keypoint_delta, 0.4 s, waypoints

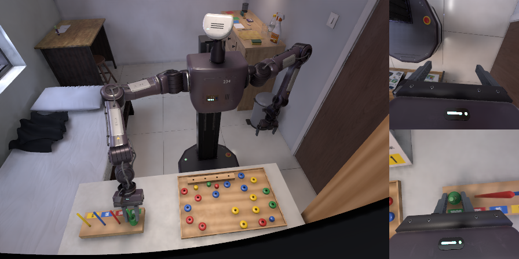R -272 860 333, 4 87 -50, -100 0 -9, 32. L 481 1052 990, 0 100 0, 99 0 12, 110. Base. Camera 1697, -1 71 70, 100 1 0

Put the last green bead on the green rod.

R500500501515500500485500498 L500500500500501501500500500
